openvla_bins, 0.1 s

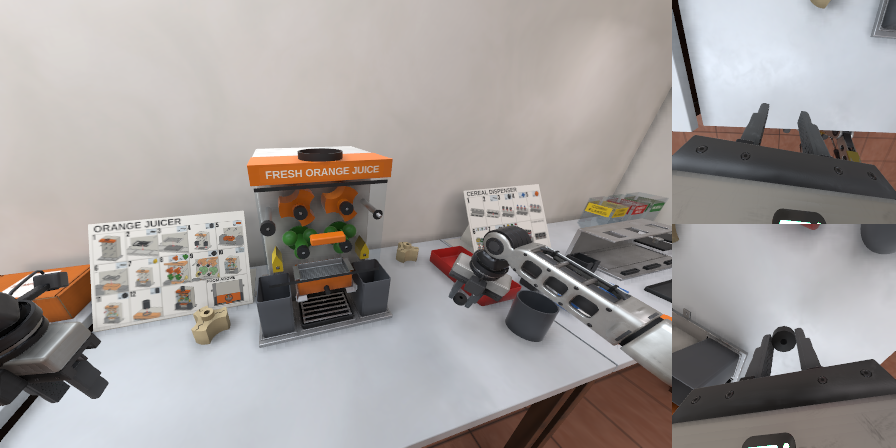R 327 193 587, -7 75 66, 79 45 -43, 31. L -367 233 316, -1 83 55, 100 -4 9, 42. Base. Camera 537, 0 -91 -42

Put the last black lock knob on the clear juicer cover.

118 119 124 146 113 116 0 128 128 128 128 128 128 96 128 128 128
